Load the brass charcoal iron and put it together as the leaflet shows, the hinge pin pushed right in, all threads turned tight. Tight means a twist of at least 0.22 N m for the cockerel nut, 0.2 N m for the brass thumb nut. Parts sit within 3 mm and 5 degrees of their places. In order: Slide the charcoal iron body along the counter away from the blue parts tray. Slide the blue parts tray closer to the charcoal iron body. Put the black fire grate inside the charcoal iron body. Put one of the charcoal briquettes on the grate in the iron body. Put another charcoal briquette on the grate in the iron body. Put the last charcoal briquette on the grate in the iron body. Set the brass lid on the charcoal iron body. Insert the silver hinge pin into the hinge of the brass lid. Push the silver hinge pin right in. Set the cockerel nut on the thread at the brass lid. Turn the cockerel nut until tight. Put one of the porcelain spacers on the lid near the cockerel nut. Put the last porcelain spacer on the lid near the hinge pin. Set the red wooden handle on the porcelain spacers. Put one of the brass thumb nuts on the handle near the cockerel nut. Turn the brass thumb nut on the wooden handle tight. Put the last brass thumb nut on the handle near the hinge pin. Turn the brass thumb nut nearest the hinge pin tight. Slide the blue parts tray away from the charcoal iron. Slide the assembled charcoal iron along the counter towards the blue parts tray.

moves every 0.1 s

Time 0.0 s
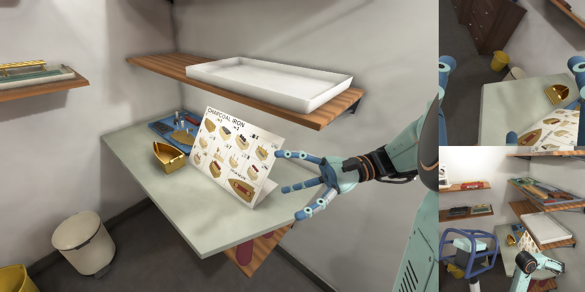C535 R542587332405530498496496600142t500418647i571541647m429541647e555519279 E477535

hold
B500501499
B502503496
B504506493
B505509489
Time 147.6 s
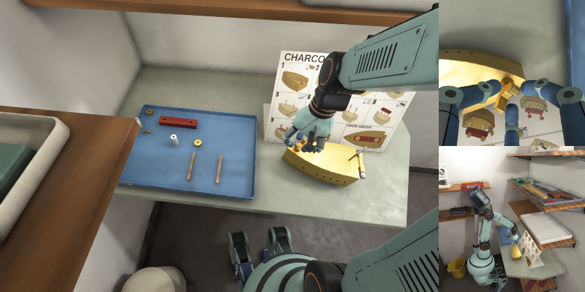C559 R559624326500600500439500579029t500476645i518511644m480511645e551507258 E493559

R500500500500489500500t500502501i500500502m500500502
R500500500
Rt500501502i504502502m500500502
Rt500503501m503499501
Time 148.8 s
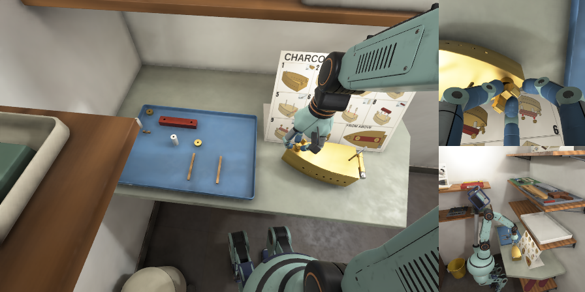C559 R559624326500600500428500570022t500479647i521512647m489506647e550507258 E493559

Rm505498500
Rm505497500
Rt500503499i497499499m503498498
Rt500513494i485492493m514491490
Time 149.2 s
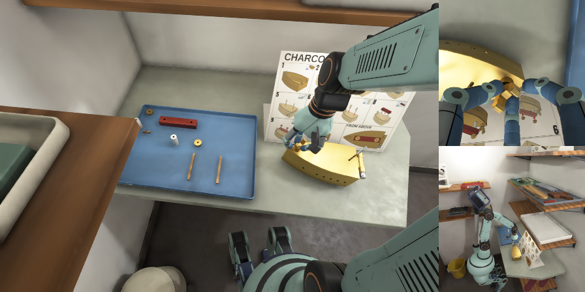C559 R559624326500600500429500570019t500479647i520512646m493504647e551507258 E493559

R500500500t500522489i474485485m524486480
Rt500526485i472484481m527483475
R500499500500504500500t500523487i485488489m521484480
R499499500500513500500t500525485i484488487m521482479
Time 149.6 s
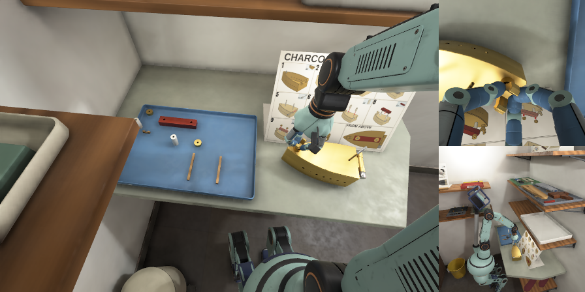C559 R559624326500600500430500572005t500483646i507506641m499504644e550507258 E493559

R499499500501521500500t500525486m520481480
R499499500501523500500
R499499500500524500500
R499499500500525501500
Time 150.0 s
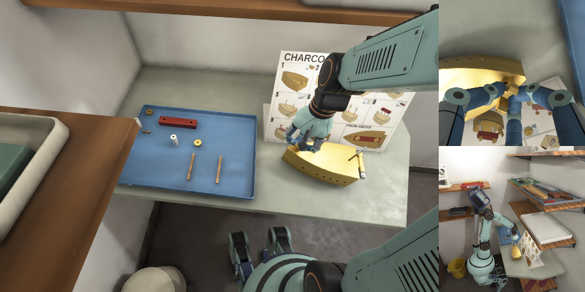C559 R559624326500600500457500590005t500483646i508505641m499504644e550507258 E493559

R499499500500525501500
R498499500500525500500
R498499500500525500500m520480479
R498499499500524501500
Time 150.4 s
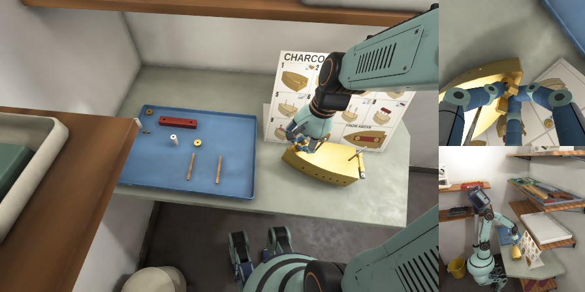C559 R560624326500600500493500600005t500483646i508505641m499504644e550507258 E493559

R498499499500524501500
R498499500500525500500i482489486m519478479
R497499500500526500500
R497499500500525501500
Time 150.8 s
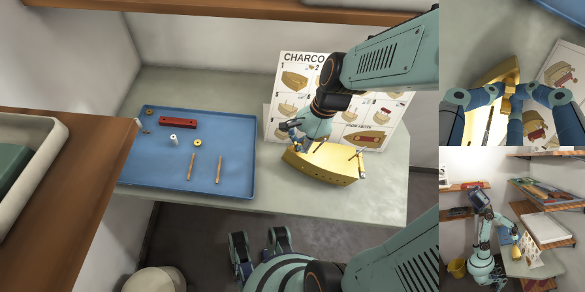C559 R560624326501600500524500597006t500483646i510504642m501505644e550507259 E493559

R497499500500521501500t501524486m516476480
R496499501500513500500t501524486m514475481
Rt501524485
Rt501525486m512473482
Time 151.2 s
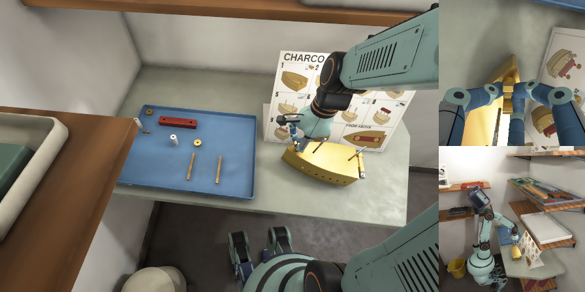C559 R561624326501600499545501589008t500483646i511502642m503507643e550507259 E493559

Rt501525485
Rt501516492i487495492m509484489
Rt500503499i497499499m501497499
Rt500498500i501501500m499501500
Rt500496500i503502500m497501500
Rt500493499i507505501m489503500
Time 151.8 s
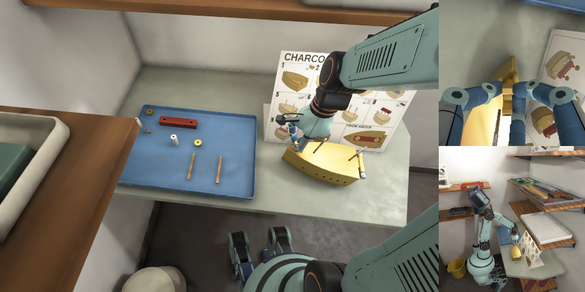C559 R560624326500600499546500589013t500479646i513503642m500510645e551507259 E493559

Rt500488499i510508503m477509500
Rt500488500i508508504m473510501
Rt500496501i506507504m473509501
Rt500502501m481504501
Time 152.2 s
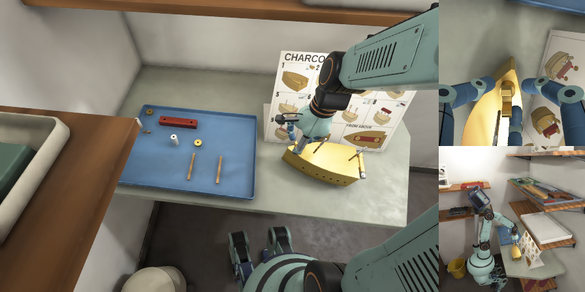C559 R560624326500600500547500588042t500468646i522511645m476519645e551507259 E493559

Ri502503501m497496501
Rm505495501
Rt500501500i501501500m508495501
hold
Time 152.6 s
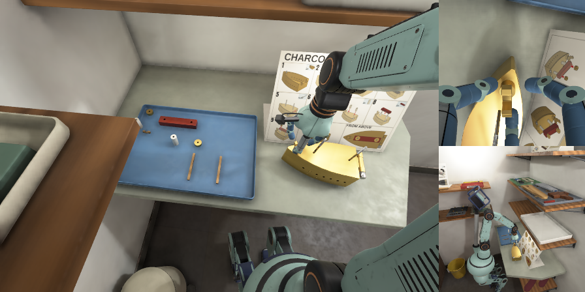C559 R560624326500600500547500588042t500472647i523514647m473516646e551507259 E493559

hold
hold
hold
R500489500
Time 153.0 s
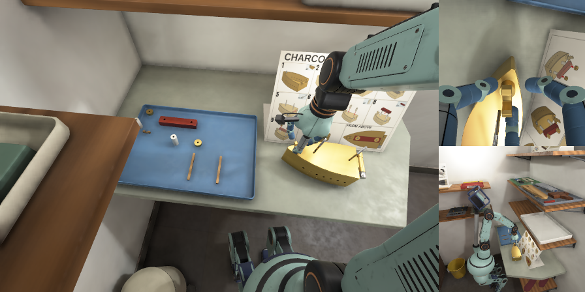C559 R560623326500600500547500588040t500472647i524514647m476514646e551507259 E493559

R499478500501500501500t500504500i497498500m503498500
R492476500506499501500t500506499i493496498m506496498
R483478501512499502500t500513495i484490493m516490493
R469483503517499504500t500519491i476486486m524486487
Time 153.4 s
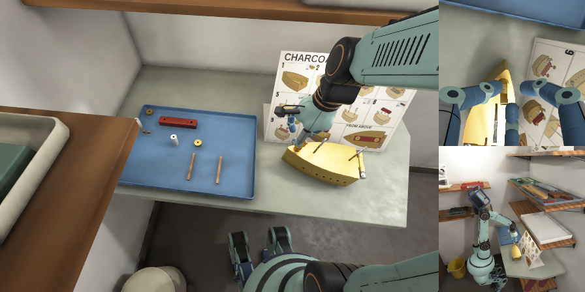C559 R554613327498599513546490588019t500481644i514508643m485509643e550505248 E493559

R455488506520499506500t500498501i503502502m497502502
R447495507520499507500
R443500507517499507500
R441503508513499506500m494504503
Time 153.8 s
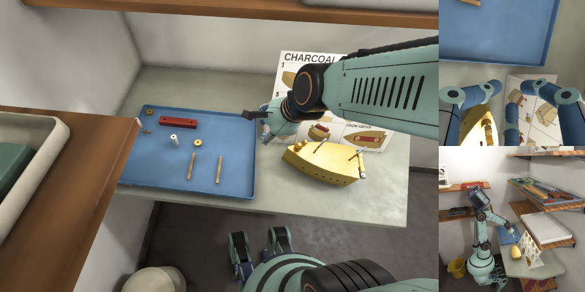C559 R534611331490592537547472584028t500477646i518510646m481511646e552504237 E493559

R440506508508499506500m498501501
R440509508504499506500
R440510508501498505500
R439511508497498503500
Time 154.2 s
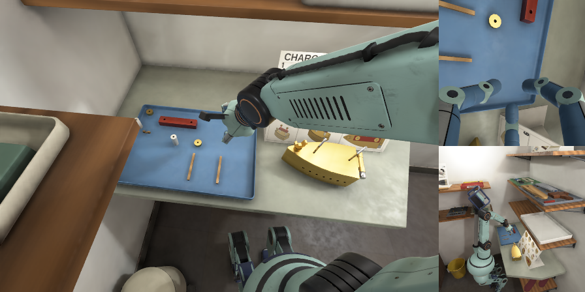C559 R505614335483589543547469582032t500476646i520512647m479512647e552505247 E493559

R440513508494499502500
R440515509491499499500
R441516510488499497500
R442518510485499494500
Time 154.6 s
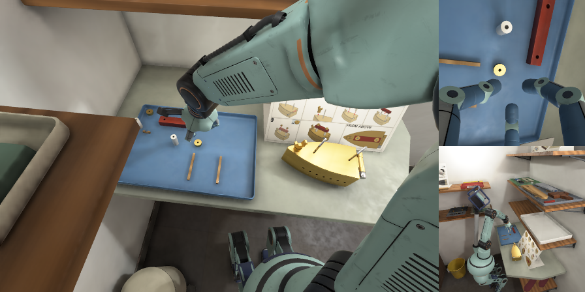C559 R479621339486595529546480587032t500476646i520512647m479512647e539510266 E493559

R445520509482499492500
R455520508483499493500
R465519507485500493500
R479515504489500495500
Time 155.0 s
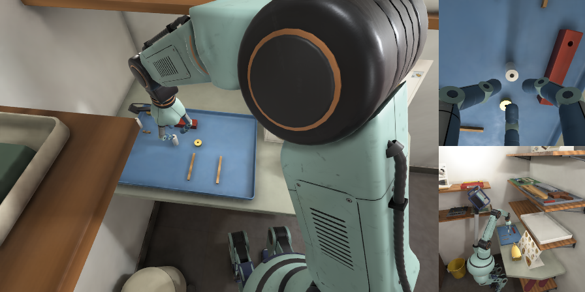C559 R462629341498600504544497590032t500476646i520512647m479512647e520525283 E493559

R488510502493499497500
R495505501
hold
hold
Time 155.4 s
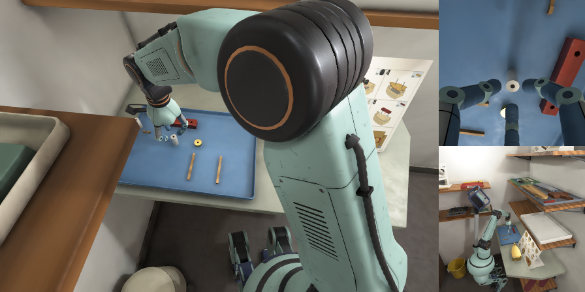C559 R460631341500600500543500590032t500476646i520512647m479512647e515529287 E493559

hold
R501507501
R501515501
R501517500
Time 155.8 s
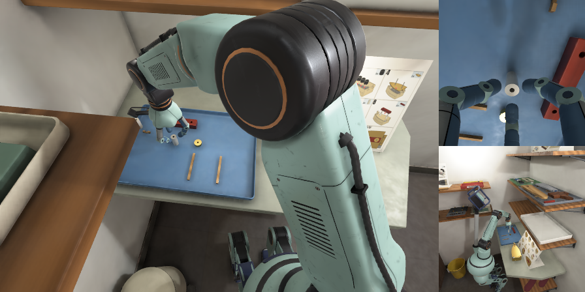C559 R460634342500600500543500590032t500476646i520512647m479512647e515530288 E493559

R500515500
R500508500
R500503500
hold
Rt500504500i496497500m505497500
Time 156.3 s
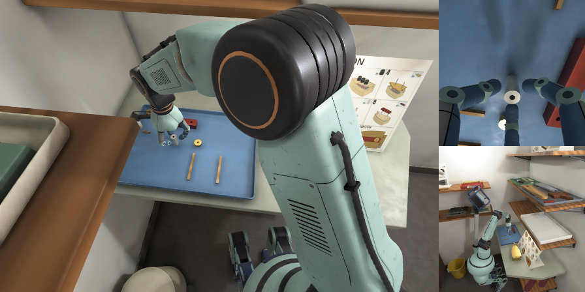C559 R460639341500600500543500590032t500476646i520512647m479512647e514532289 E493559

hold
Rt500504500i495497500
Rt500504500i495497500m505497500
Rt500504500i495497500m505497500
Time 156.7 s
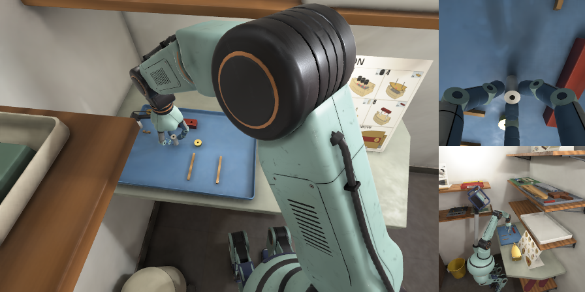C559 R460639341500600500543500590020t500482646i515508647m485509647e514532289 E493559

Rt500504500i495497500m505497500
Rt500504500i499500499m503498499
Rt500502499i496498498m504498498
Rt500505497i492496495m508496495
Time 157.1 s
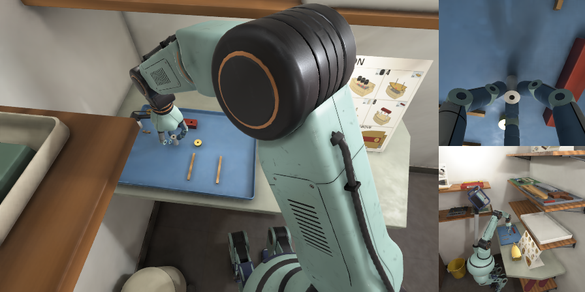C559 R460638341500600500543500590016t500484647i514508647m486508647e514532289 E493559

Rt500508496i487493493m512493493
hold
hold
R500494500
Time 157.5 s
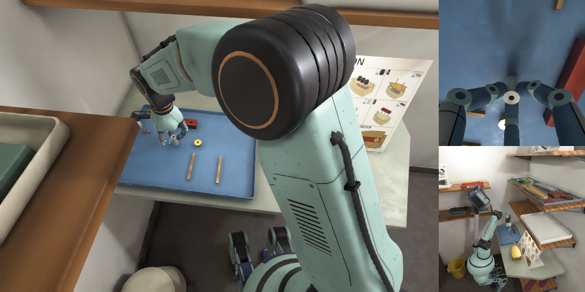C559 R460639341500600500543500590014t500484646i513507646m487507646e514532289 E493559

R500489500
R500488500
R500490500
R500494500
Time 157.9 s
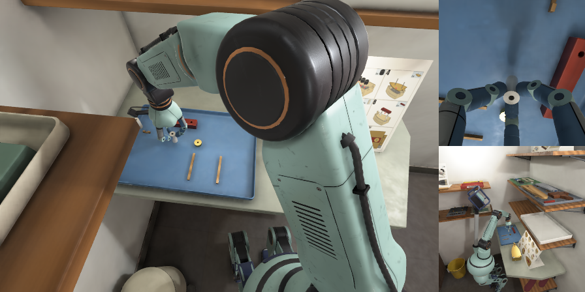C559 R460634341500600501543500590014t500484646i513507646m487507646e515530288 E493559

R500498500
hold
hold
R505495499503501501500
R511488498506501503500
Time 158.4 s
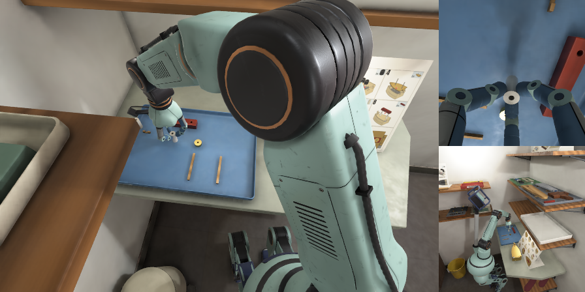C559 R460633341500600501544499590014t500484646i513507646m487507646e516529286 E493559

R521481496510500505500
R531478495514500506500
R541477494516500507500
R547477493515500507500
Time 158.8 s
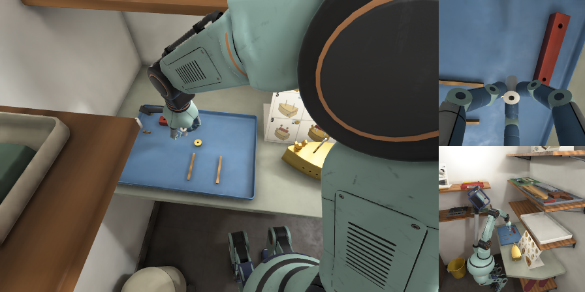C559 R471625340491598519545487589014t500484646i513507646m487507646e531515274 E493559

R550478492514501506500
R553479492512501504500
R553481493509500502500
R553482494508501500500
